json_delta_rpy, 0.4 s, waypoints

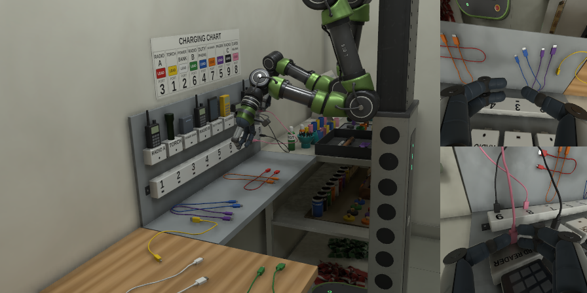R 499 -226 218, 19 39 -90, -13 92 37, 9, tips 0 -12 127, 12 14 131, -12 13 132. L 339 318 207, 23 0 -97, 0 100 0, 21, tips 0 20 130, 12 -18 131, -12 -19 130. Base. Camera -357 1669 646, 48 -83 -27, -87 -48 -6

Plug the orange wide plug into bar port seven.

{"right": {"position": {"x": -22.1, "y": -11.3, "z": 26.5}, "rotation": {"roll": -0.4, "pitch": -10.6, "yaw": 0.1}, "grip": 0.17, "thumb": {"thumb_x": 0.0, "thumb_y": -6.5, "thumb_z": 2.2}, "index": {"index_x": 0.0, "index_y": 5.3, "index_z": -1.0}, "middle": {"middle_x": 0.0, "middle_y": 5.6, "middle_z": -1.0}}, "left": {"position": {"x": 0.2, "y": 0.0, "z": -0.1}, "thumb": {"thumb_x": 0.0, "thumb_y": 0.3, "thumb_z": -0.3}, "index": {"index_x": 0.0, "index_y": 0.1, "index_z": 0.1}, "middle": {"middle_x": 0.0, "middle_y": -0.2, "middle_z": 0.4}}, "base": {"forward": 0.1, "left": 0.0, "turn_left": 0.0}}
